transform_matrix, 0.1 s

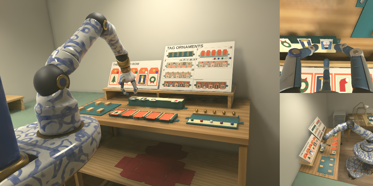R 690 66 943, 29 -1 -96, 48 87 14, 50, tips 0 -33 147, 28 16 146, -28 17 147. Base. Camera -402 -580 1248, 85 46 -24, 46 -89 -9
matrix: -0.826 0.482 0.292 0.690 0.500 0.866 -0.013 0.066 -0.259 0.135 -0.956 0.943; gripper: 0.050; thumb: 0.000 -0.033 0.147; index: 0.028 0.016 0.146; middle: -0.028 0.017 0.147
base: 0.000 0.000 0.000

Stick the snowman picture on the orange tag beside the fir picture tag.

matrix: -0.827 0.483 0.289 0.690 0.502 0.865 -0.006 0.066 -0.253 0.140 -0.957 0.924; index: 0.029 0.016 0.147
base: 0.000 0.000 -0.001
